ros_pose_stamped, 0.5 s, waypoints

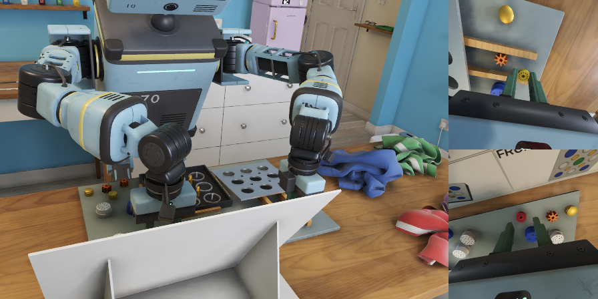R 651 -147 58, -1 -2 -100, 1 -100 2, 38. L 634 174 42, 1 1 -100, 100 -1 1, 23. Base. Camera 1213 -309 557, -80 40 -44, 41 91 8
right_pose: {position: {x: 0.6511, y: -0.1473, z: 0.0583}, orientation: {x: 1.000, y: 0.003, z: -0.005, w: 0.009}}
right_gripper: {position: 0.0380}
left_pose: {position: {x: 0.6343, y: 0.1742, z: 0.0416}, orientation: {x: -0.710, y: -0.704, z: -0.005, w: 0.001}}
left_gripper: {position: 0.0226}
base: {forward: 0.0000, left: 0.0000, turn_left: 0.000}

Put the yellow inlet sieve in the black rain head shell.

right_pose: {position: {x: 0.6510, y: -0.1473, z: 0.0584}, orientation: {x: 1.000, y: 0.003, z: -0.005, w: 0.009}}
left_pose: {position: {x: 0.5699, y: 0.1123, z: 0.0802}, orientation: {x: -0.804, y: -0.594, z: -0.004, w: 0.001}}
left_gripper: {position: 0.0116}
